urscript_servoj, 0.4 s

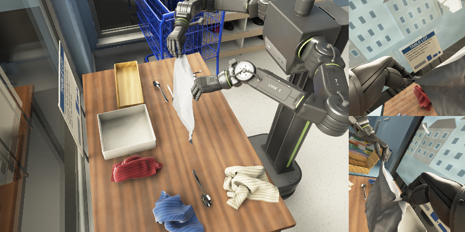R joints 78 47 -65 106 88 -45 13, 548 -51 1194, 10 46 -88, 65 64 41, 0, tips 9 35 104, 18 38 104, 4 43 108, -11 38 102, -24 40 92. L joints 98 68 -89 123 51 -49 68, 551 190 1194, 37 -29 -88, -91 9 -41, 0, tips 12 -38 104, 18 -42 106, 3 -37 105, -10 -38 103, -23 -39 92. Torso joints 796. Base. Camera 789 919 1906, -14 -66 -74, -97 24 -3
servoj([1.3603, 0.8223, -1.1314, 1.8494, 1.5385, -0.7835, 0.2319]) # right
rq_move(255) # right
set_thumb([0.009, 0.035, 0.104]) # right
set_index([0.018, 0.038, 0.104]) # right
set_middle([0.004, 0.043, 0.108]) # right
set_ring([-0.011, 0.038, 0.102]) # right
set_little([-0.024, 0.040, 0.092]) # right
servoj([1.7168, 1.1871, -1.5560, 2.1530, 0.8987, -0.8472, 1.1954]) # left
rq_move(255) # left
set_thumb([0.012, -0.038, 0.104]) # left
set_index([0.018, -0.042, 0.106]) # left
set_middle([0.003, -0.037, 0.105]) # left
set_ring([-0.010, -0.038, 0.103]) # left
set_little([-0.023, -0.039, 0.092]) # left
set_torso([0.796])
set_base([0.000, 0.000, 0.0000])

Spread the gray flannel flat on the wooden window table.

servoj([1.3611, 0.8234, -1.1118, 1.8268, 1.5839, -0.7892, 0.1817]) # right
rq_move(253) # right
set_thumb([0.017, 0.065, 0.087]) # right
set_index([0.015, 0.023, 0.096]) # right
set_middle([0.004, 0.029, 0.100]) # right
set_little([-0.023, 0.040, 0.092]) # right
servoj([1.7241, 1.1835, -1.5435, 2.1624, 0.8907, -0.8695, 1.2148]) # left
set_thumb([0.017, -0.067, 0.086]) # left
set_index([0.016, -0.023, 0.096]) # left
set_middle([0.004, -0.029, 0.100]) # left
set_ring([-0.010, -0.039, 0.103]) # left
set_little([-0.023, -0.040, 0.092]) # left
set_base([0.000, 0.000, -0.0002])
